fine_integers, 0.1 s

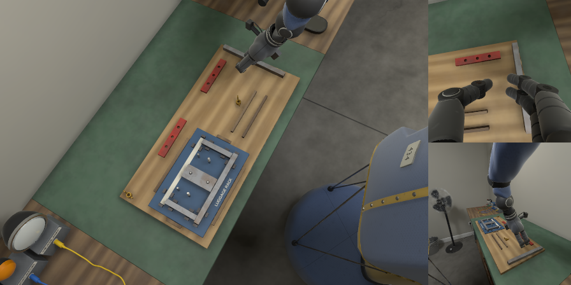R 617 -306 86, 42 -8 -90, -39 -92 -10, 27, tips 0 -26 176, 15 24 178, -15 24 178. Base. Camera 470 321 992, 16 -33 -93, -95 -32 -5
61711,-30642,8610,-29872,6366,-6892,2741,0,-2584,17613,1517,2421,17795,-1517,2394,17758,0,0,0

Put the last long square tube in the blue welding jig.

62173,-34841,8627,-30534,4220,-7871,2756,0,-2591,17609,1517,2427,17789,-1517,2404,17752,-3,-4,0
